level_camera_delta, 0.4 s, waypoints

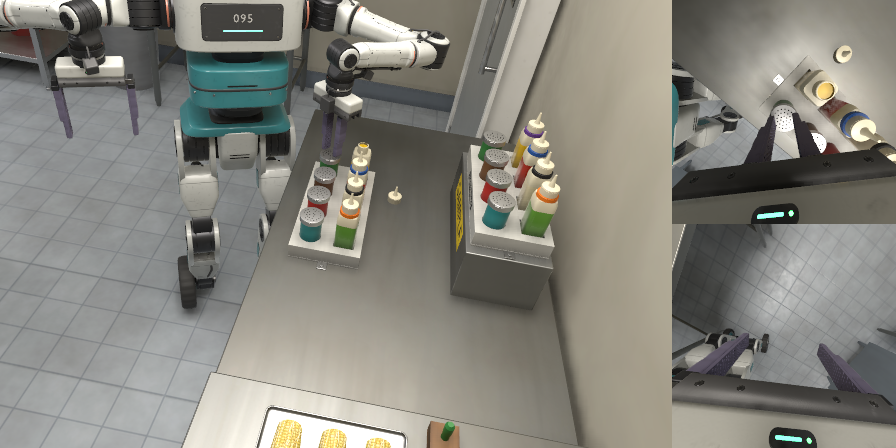R -450 723 1081, 0 100 0, -97 0 -26, 128. L 78 815 1232, 0 100 0, 69 0 -73, 32. Base. Camera 1780, 7 66 75, 99 -11 0

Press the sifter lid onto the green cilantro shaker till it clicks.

R500500500 L500513500 B500500500
